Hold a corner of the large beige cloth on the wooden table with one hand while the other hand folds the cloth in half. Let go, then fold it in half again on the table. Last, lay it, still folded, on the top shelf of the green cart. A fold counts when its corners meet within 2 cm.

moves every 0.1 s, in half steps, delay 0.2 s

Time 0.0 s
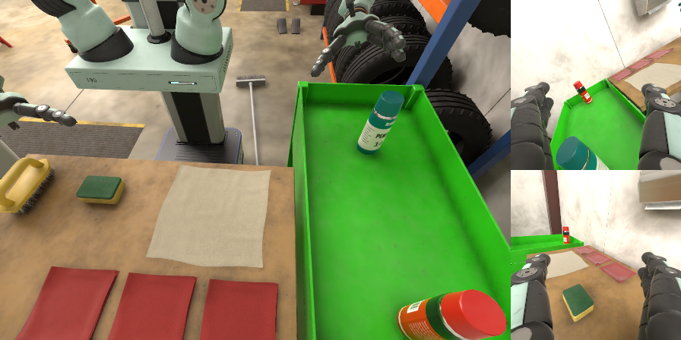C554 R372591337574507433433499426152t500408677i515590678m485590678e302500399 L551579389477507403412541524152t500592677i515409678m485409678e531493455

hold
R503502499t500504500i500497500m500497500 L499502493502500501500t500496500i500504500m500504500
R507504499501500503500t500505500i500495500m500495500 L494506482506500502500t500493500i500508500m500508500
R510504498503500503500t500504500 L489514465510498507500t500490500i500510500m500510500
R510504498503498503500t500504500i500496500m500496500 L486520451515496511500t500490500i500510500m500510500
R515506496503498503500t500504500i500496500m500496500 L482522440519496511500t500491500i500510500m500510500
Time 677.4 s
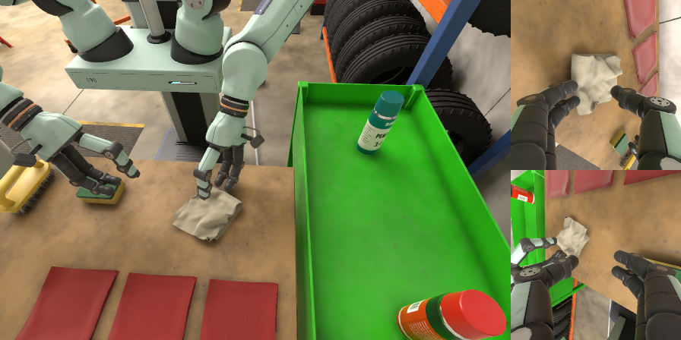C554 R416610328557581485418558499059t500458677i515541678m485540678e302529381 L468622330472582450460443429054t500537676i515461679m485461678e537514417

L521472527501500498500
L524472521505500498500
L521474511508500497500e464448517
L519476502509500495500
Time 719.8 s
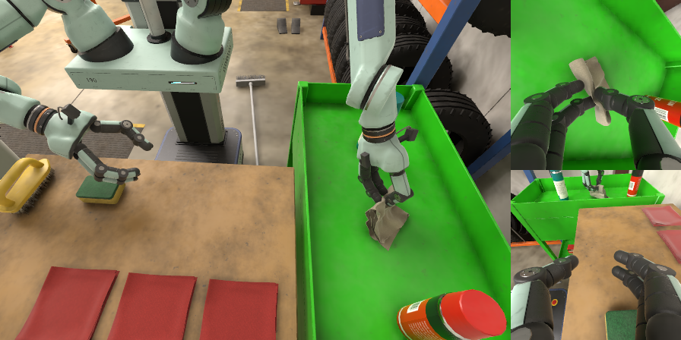C554 R420613344581557492484508402060t500458677i515541678m485541678e284582388 L571630325535588469533457416004t500508674i515471678m485491674e530509411

L515478485502500501500
L510484487
L506488492
hold
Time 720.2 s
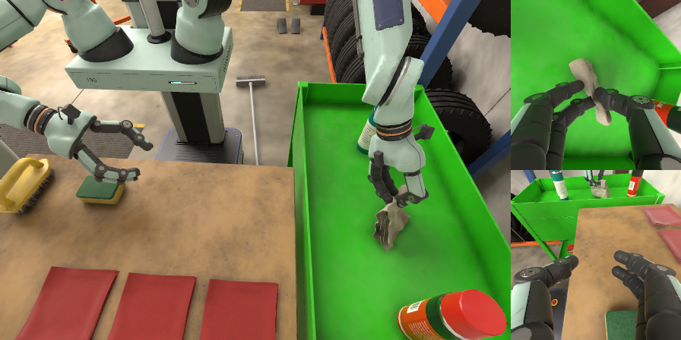C554 R420613344581557492484508402060t500458677i515541678m485541678e284582388 L574624321534589470533459415004t500508674i515471678m485491674e531510411

hold
hold
hold
hold
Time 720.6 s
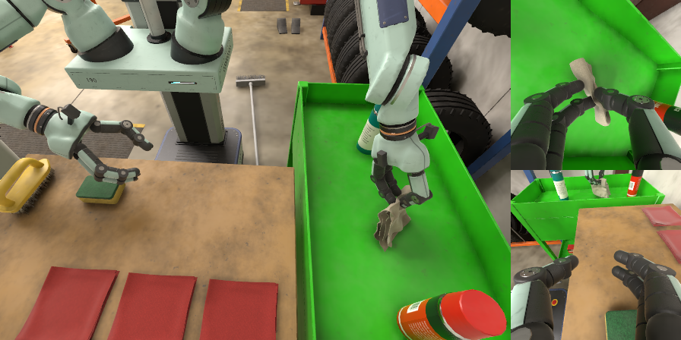C554 R420613344581557492484508402060t500458677i515541678m485541678e284582388 L574623320534589470533459415004t500508674i515471678m485491674e531510411

hold
L500502500
L500506500
L500514500
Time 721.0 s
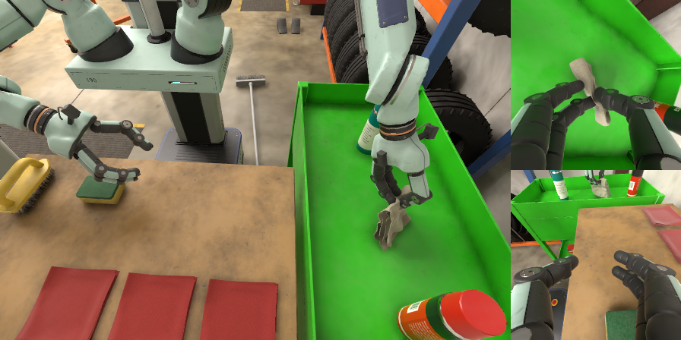C554 R420613344581557492484508402060t500458677i515541678m485541678e284582388 L574623320534589470533459415004t500508674i515471678m485491674e531510411

L500518500
L500522500
L499522502
L496522505498500499500
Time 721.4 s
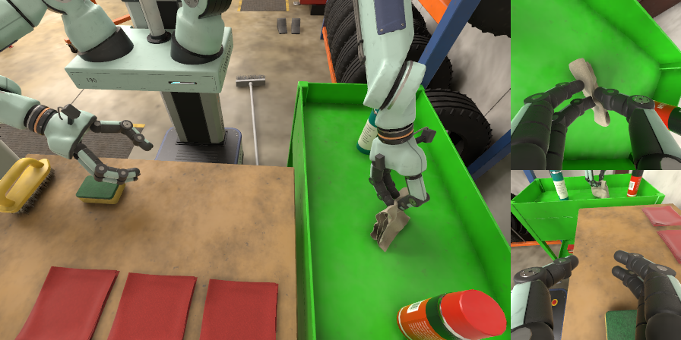C554 R420613344581557492484508402060t500458677i515541678m485541678e284582388 L575626320534589470533459415004t500508674i515471678m485491674e532512410

L495520507
L495514507498500499500
L498510506
hold
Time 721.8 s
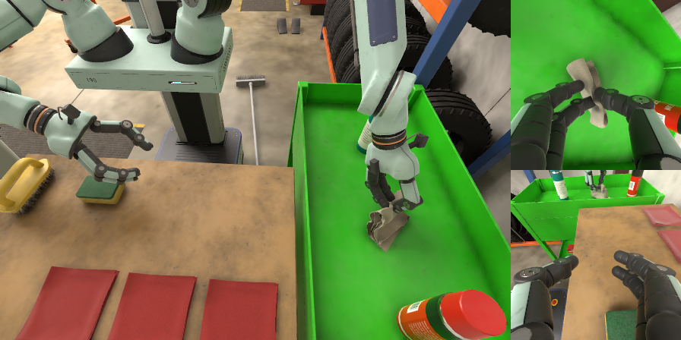C554 R420613344581557492484508402060t500458677i515541678m485541678e284582388 L574631321534589469533458416004t500508674i515471678m485491674e532513409

hold
hold
hold
hold
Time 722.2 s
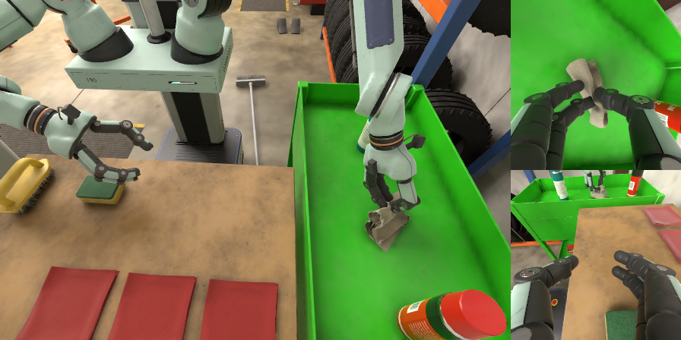C554 R420613344581557492484508402060t500458677i515541678m485541678e284582388 L574632322534589469533458416004t500508674i515471678m485491674e532513409

hold
hold
hold
hold
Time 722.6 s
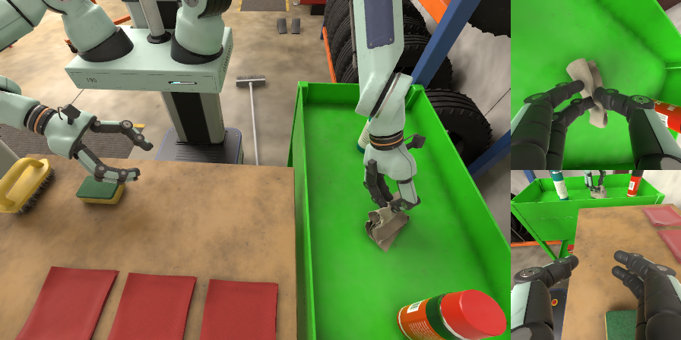C554 R420613344581557492484508402060t500458677i515541678m485541678e284582388 L574632322534589469533458416004t500508674i515471678m485491674e532513409

hold
hold
hold
hold
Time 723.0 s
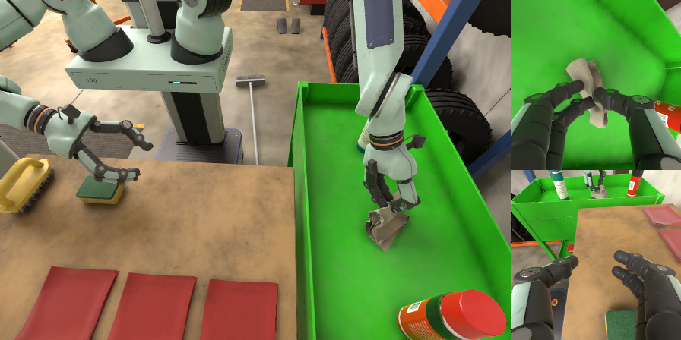C554 R420613344581557492484508402060t500458677i515541678m485541678e284582388 L574632322534589469533458416004t500508674i515471678m485491674e532513409

hold
hold
hold
hold
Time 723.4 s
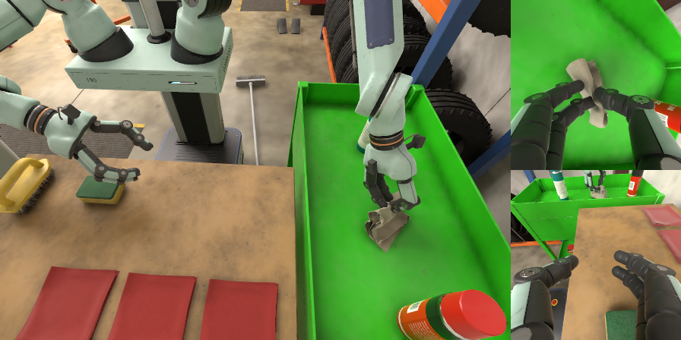C554 R420613344581557492484508402060t500458677i515541678m485541678e284582388 L574632322534589469533458416004t500508674i515471678m485491674e532513409

hold
hold
hold
hold
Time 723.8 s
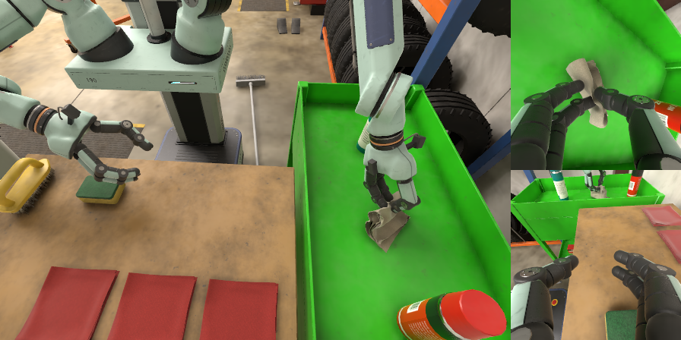C554 R420613344581557492484508402060t500458677i515541678m485541678e284582388 L574632322534589469533458416004t500508674i515471678m485491674e532513409

hold
hold
hold
hold
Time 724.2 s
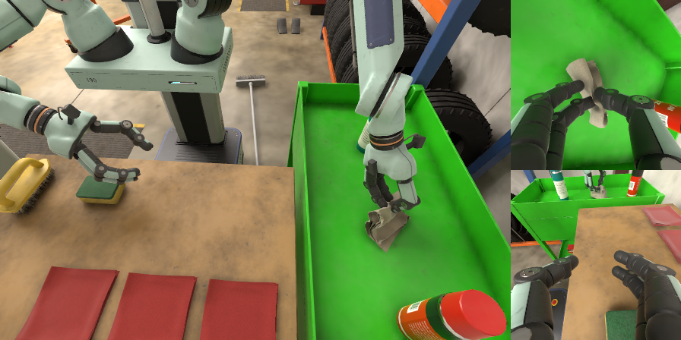C554 R420613344581557492484508402060t500458677i515541678m485541678e284582388 L574632322534589469533458416004t500508674i515471678m485491674e532513409

hold
hold
hold
hold
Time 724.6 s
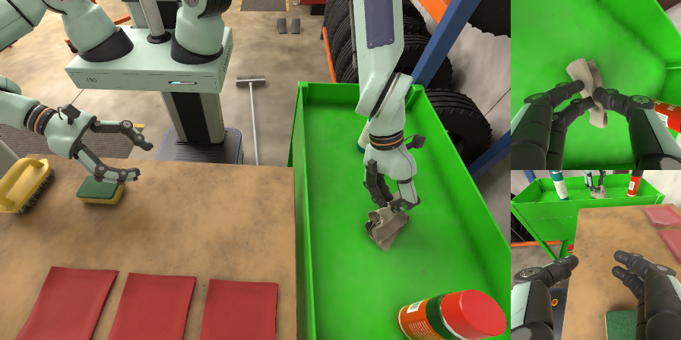C554 R420613344581557492484508402060t500458677i515541678m485541678e284582388 L574632322534589469533458416004t500508674i515471678m485491674e532513409

hold
hold
hold
hold
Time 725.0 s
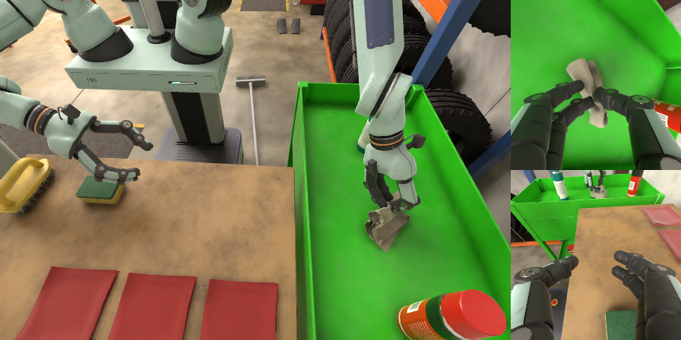C554 R420613344581557492484508402060t500458677i515541678m485541678e284582388 L574632322534589469533458416004t500508674i515471678m485491674e532513409

hold
L501496498
L502492496
L504484495
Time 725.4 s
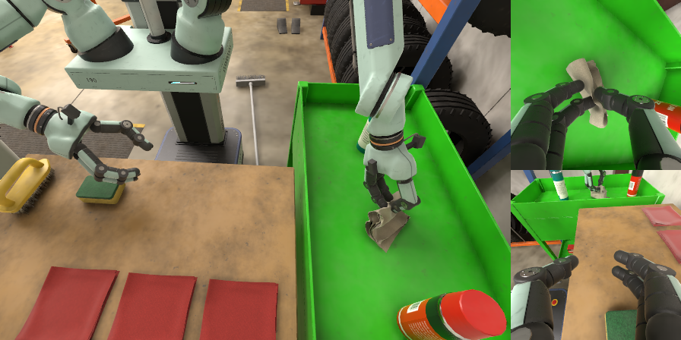C554 R420613344581557492484508402060t500458677i515541678m485541678e284582388 L574632322534589469533458416004t500508674i515471678m485491674e532513409

L505480493502500501500
L505476493502498501500
L507478494502496501500
L508478492500494500500
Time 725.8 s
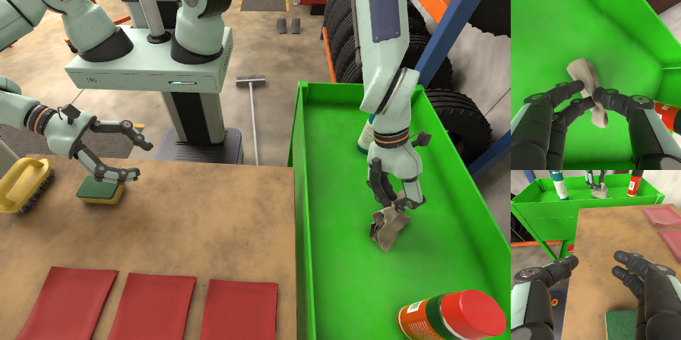C554 R420613344581557492484508402060t500458677i515541678m485541678e284582388 L574628320534589469533458415004t500508674i515471678m485491674e532513409

L507480490500492500500
L507484488500492500500
L510490487500490500500
L510496487500488500500
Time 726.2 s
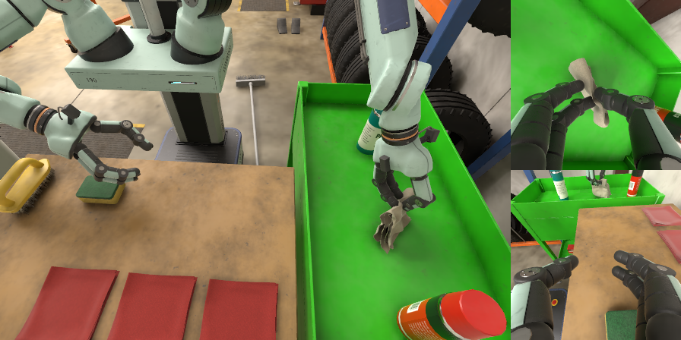C554 R420613344581557492484508402060t500458677i515541678m485541678e284582388 L576625319535589471537458417004t500508674i515471678m485491674e531512409

L510500487500490500500
L507500490500492500500
L505500493
hold
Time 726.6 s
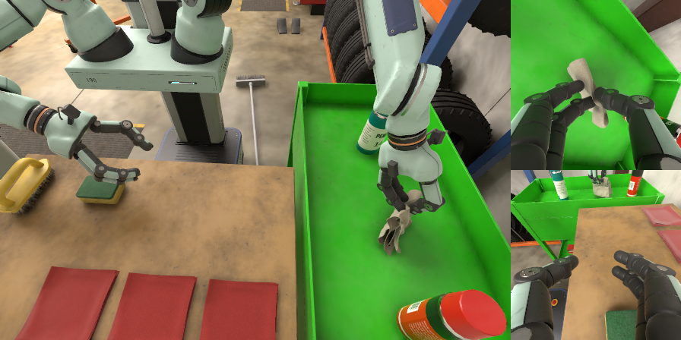C554 R420613344581557492484508402060t500458677i515541678m485541678e284582388 L578623316537589474543459420004t500508674i515471678m485491674e530514406

L502500501
L502500501500498500500
hold
hold
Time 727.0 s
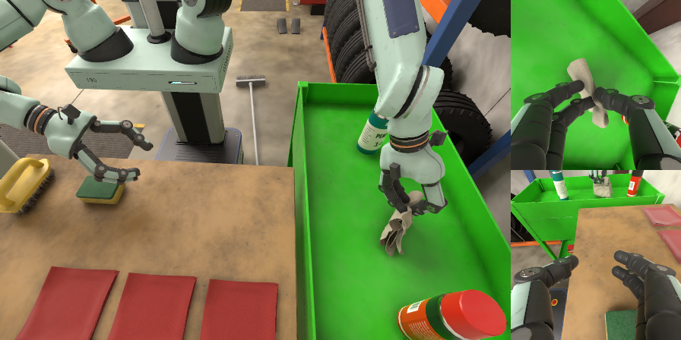C554 R420613344581557492484508402060t500458677i515541678m485541678e284582388 L579623315537589474545459421004t500508674i515471678m485491674e530515405

hold
hold
hold
hold
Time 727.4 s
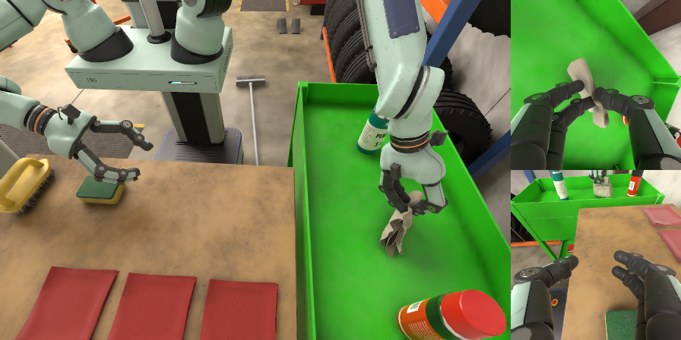C554 R420613344581557492484508402060t500458677i515541678m485541678e284582388 L579623315538589475545459421004t500508674i515471678m485491674e530515405

L498502499
L499506497500502500500
L499510493
L499514493500502500500
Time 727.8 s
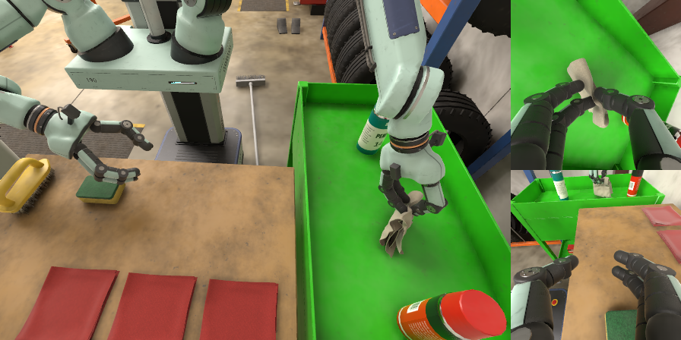C554 R420613344581557492484508402060t500458677i515541678m485541678e284582388 L579624315538589475545459421004t500508674i515471678m485491674e530515405

L496518494
L495520496499502497500
L496520500
L495520502498500499500
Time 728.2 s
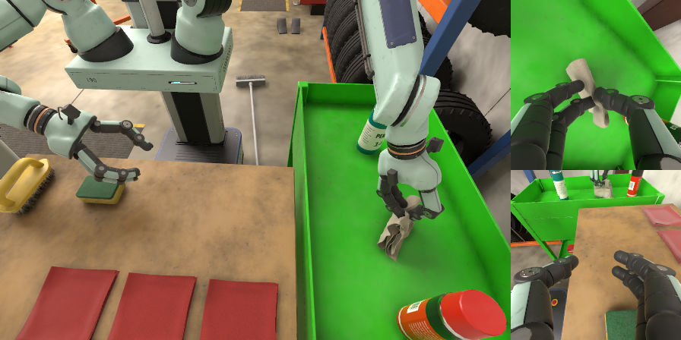C554 R420613344581557492484508402060t500458677i515541678m485541678e284582388 L578627314537589474544459420004t500508674i515471678m485491674e531517404

L497516503
L497512501
hold
hold
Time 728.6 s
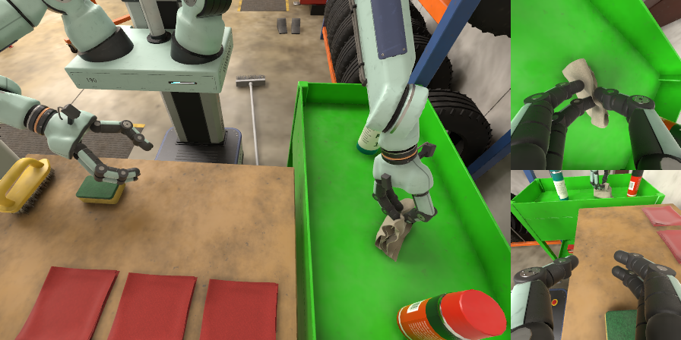C554 R420613344581557492484508402060t500458677i515541678m485541678e284582388 L578631314538589474543458420004t500508674i515471678m485491674e531518402

L499500502
hold
hold
L497502501
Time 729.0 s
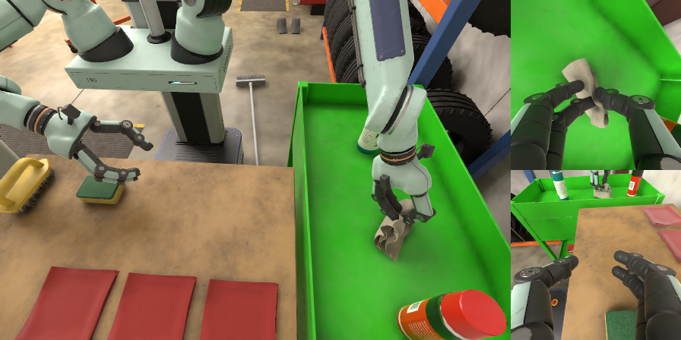C554 R420613344581557492484508402060t500458677i515541678m485541678e284582388 L577631314538589473543458420004t500508674i515471678m485491674e530518402

L493506506499498497500
L485510509e497496501
L482514512499498497500e496494500
L480518515
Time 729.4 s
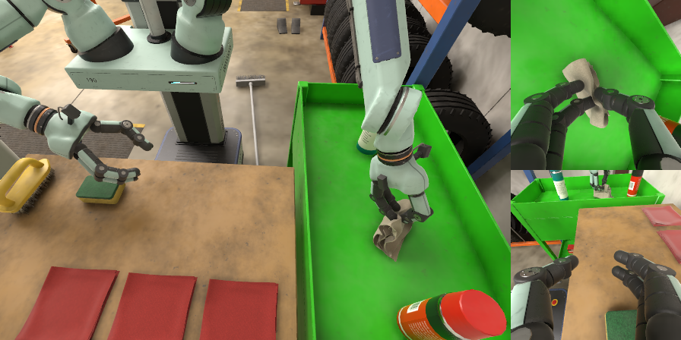C554 R420613344581557492484508402060t500458677i515541678m485541678e284582388 L576632315539588473543457421004t500508674i515471678m485491674e530518402

L478520515498498499500
L477522514497498497500
L478522515497498497500
L478520515
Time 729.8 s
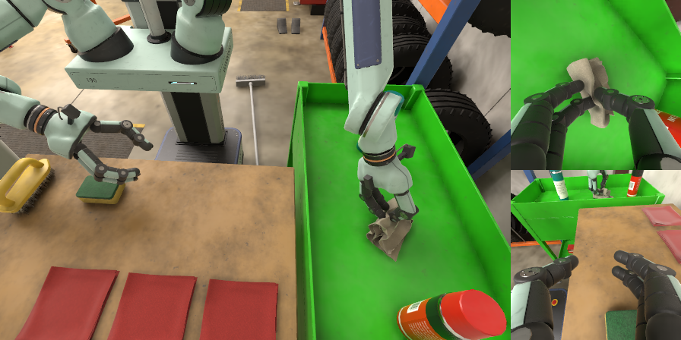C554 R420613344581557492484508402060t500458677i515541678m485541678e284582388 L572636318540587473544455422004t500508674i515471678m485491674e529517401

L481518514499500497500
L484518513499500497500
L485516509
L491512507
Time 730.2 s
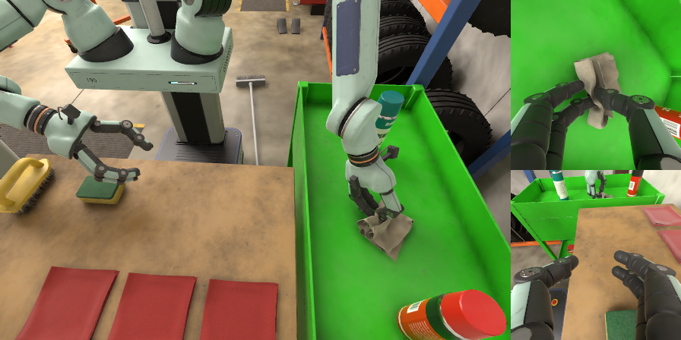C554 R420613344581557492484508402060t500458677i515541678m485541678e284582388 L568640320542586472544453423004t500508674i515471678m485491674e527516400

L494508504
hold
L497500501
hold
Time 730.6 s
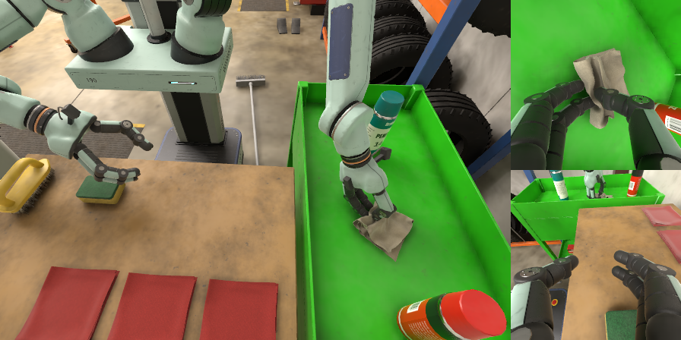C554 R420613344581557492484508402060t500458677i515541678m485541678e284582388 L566643322543586472543453423004t500508674i515471678m485491674e526516399

hold
L499500502
L496500505
L492500508
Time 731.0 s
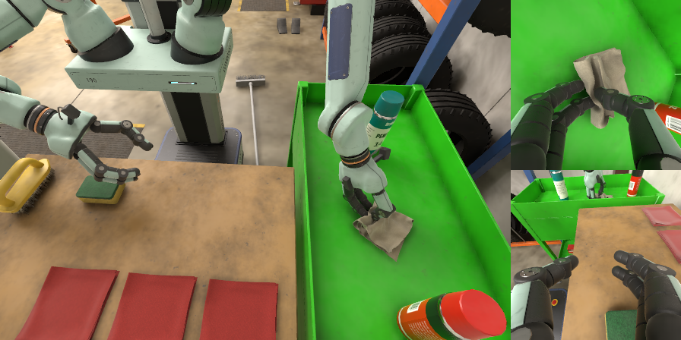C554 R420613344581557492484508402060t500458677i515541678m485541678e284582388 L566643322543586472543453423004t500508674i515471678m485491674e526516399

L487498510
L484500513
L483500514
L483500514
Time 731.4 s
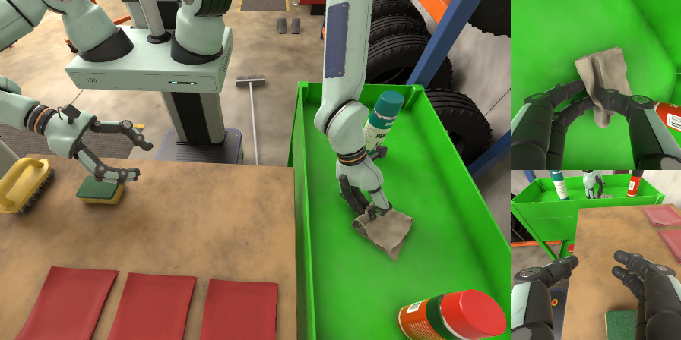C554 R420613344581557492484508402060t500458677i515541678m485541678e284582388 L564643323543586472543453423004t500508674i515471678m485491674e526515399

L484500513
L487500510
L493500506
hold
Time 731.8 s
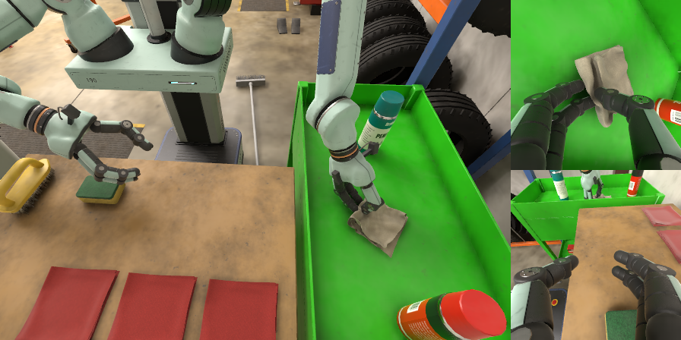C554 R420613344581557492484508402060t500458677i515541678m485541678e284582388 L560643326543586472543453423004t500508674i515471678m485491674e525513400

hold
hold
Lt500517502
hold
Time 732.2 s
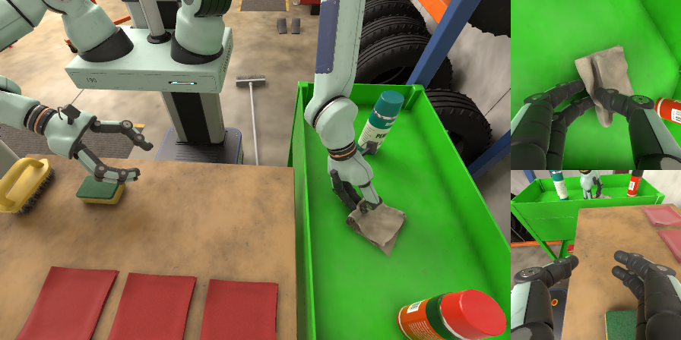C554 R420613344581557492484508402060t500458677i515541678m485541678e284582388 L560643327543586472543453423004t500508674i515471678m485491674e525512400

Lt500518502
Lt500518501
hold
hold
